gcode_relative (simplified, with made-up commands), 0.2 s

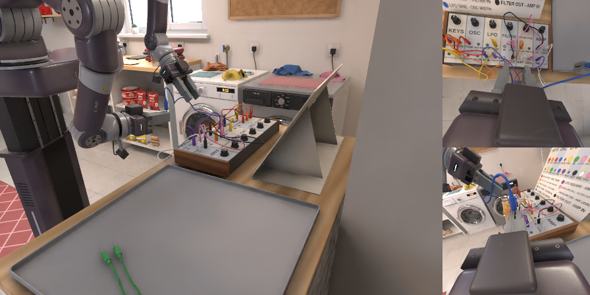R 356 -66 1022, 56 82 -10, 83 -56 -1, 2. L 398 98 1041, 58 -29 -76, -47 -88 -1, 30. Base. Camera 655 -825 1286, -16 89 -42, 99 16 -3

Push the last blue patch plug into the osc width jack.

T1 G91 G1 X0.0 Y-0.4 Z0.0 A0.0 B0.0 C0.0 S0.0
T2 G91 G1 X-26.1 Y-46.6 Z22.1 A-0.1 B0.2 C-2.4 S29.6
